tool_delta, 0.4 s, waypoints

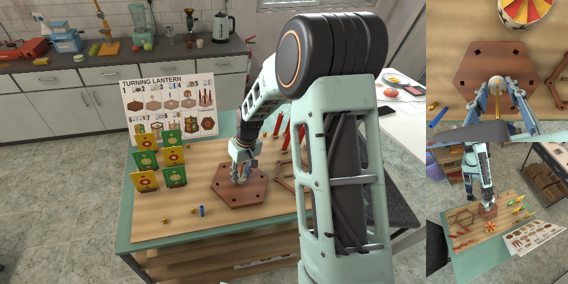R 106 651 470, 0 100 0, 90 0 43, 42. Base. Camera 721, 0 71 71, 100 0 0

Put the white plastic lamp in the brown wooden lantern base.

R500500506500500500490
